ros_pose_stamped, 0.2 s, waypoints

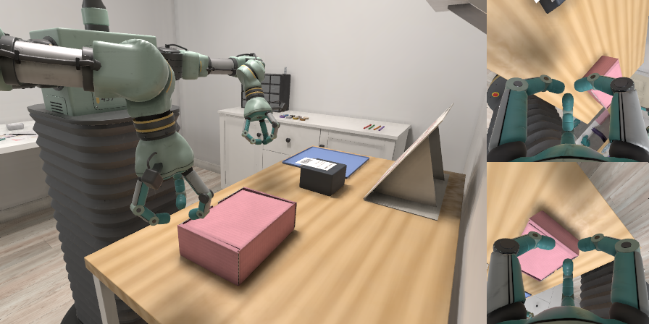R 516 -165 143, 8 14 -99, -98 -19 -11, 37, tips 0 -29 133, 22 13 132, -22 13 133. L 401 285 149, 43 -25 -87, 89 -7 46, 16, tips 0 19 130, 12 -7 129, -13 -7 129. Base. Camera 862 -453 396, -56 76 -33, 80 60 1
right_pose: {position: {x: 0.5159, y: -0.1653, z: 0.1427}, orientation: {x: -0.771, y: 0.631, z: 0.014, w: 0.082}}
right_gripper: {position: 0.0370}
right_thumb: {thumb_x: 0.0000, thumb_y: -0.0295, thumb_z: 0.1328}
right_index: {index_x: 0.0216, index_y: 0.0127, index_z: 0.1325}
right_middle: {middle_x: -0.0216, middle_y: 0.0126, middle_z: 0.1328}
left_pose: {position: {x: 0.4007, y: 0.2848, z: 0.1495}, orientation: {x: 0.728, y: 0.636, z: 0.081, w: 0.243}}
left_gripper: {position: 0.0161}
left_thumb: {thumb_x: 0.0000, thumb_y: 0.0192, thumb_z: 0.1303}
left_index: {index_x: 0.0125, index_y: -0.0070, index_z: 0.1291}
left_middle: {middle_x: -0.0127, middle_y: -0.0073, middle_z: 0.1290}
base: {forward: 0.0000, left: 0.0000, turn_left: 0.000}

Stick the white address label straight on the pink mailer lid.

right_pose: {position: {x: 0.5174, y: -0.1658, z: 0.1412}, orientation: {x: -0.771, y: 0.632, z: 0.014, w: 0.082}}
right_gripper: {position: 0.0286}
right_thumb: {thumb_x: 0.0000, thumb_y: -0.0245, thumb_z: 0.1328}
right_index: {index_x: 0.0176, index_y: 0.0097, index_z: 0.1325}
right_middle: {middle_x: -0.0176, middle_y: 0.0096, middle_z: 0.1328}
left_pose: {position: {x: 0.4027, y: 0.2846, z: 0.1492}, orientation: {x: 0.728, y: 0.637, z: 0.080, w: 0.243}}
left_gripper: {position: 0.0236}
left_thumb: {thumb_x: 0.0000, thumb_y: 0.0199, thumb_z: 0.1328}
left_index: {index_x: 0.0176, index_y: -0.0102, index_z: 0.1329}
left_middle: {middle_x: -0.0168, middle_y: -0.0102, middle_z: 0.1328}
